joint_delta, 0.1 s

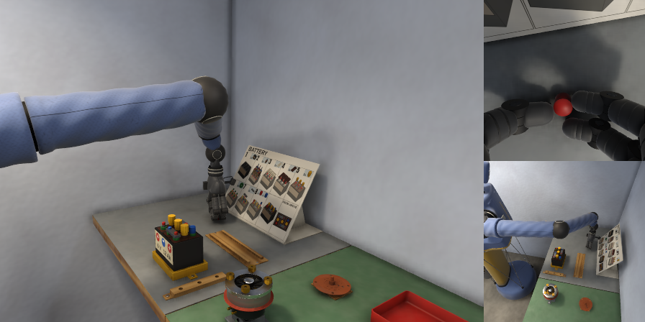R joints 99 18 -117 71 -70 15 -97, 931 -116 9, -1 -1 -100, -49 -87 1, 12, tips 0 -22 159, 15 16 160, -15 9 160. Torso joints 682. Base. Camera -54 -1042 558, 76 61 -23, 63 -78 1

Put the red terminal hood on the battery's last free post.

R501500500500499501500495t500505498i500496499m500501499 B500500500
